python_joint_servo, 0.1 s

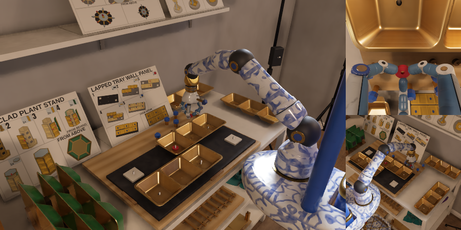R joints -2 51 -13 71 12 59 -73, 635 -58 61, 0 0 -100, 50 87 1, 23, tips 0 -21 132, 16 9 132, -17 10 132. Torso joints 520. Base. Camera -186 932 810, 60 -63 -50, -72 -69 1
arm.servo_j([-0.028, 0.882, -0.228, 1.245, 0.210, 1.033, -1.279])
arm.gripper.move(0.023)
arm.move_thumb(0.000, -0.021, 0.132)
arm.move_index(0.016, 0.009, 0.132)
arm.move_middle(-0.017, 0.010, 0.132)
torso.move(0.520)
base.move(0.000, 0.000, 0.000)

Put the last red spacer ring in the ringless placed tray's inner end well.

arm.servo_j([-0.057, 0.795, -0.238, 1.295, 0.199, 1.070, -1.296])
arm.gripper.move(0.008)
arm.move_thumb(0.000, -0.017, 0.130)
arm.move_index(0.012, 0.007, 0.130)
arm.move_middle(-0.013, 0.007, 0.130)
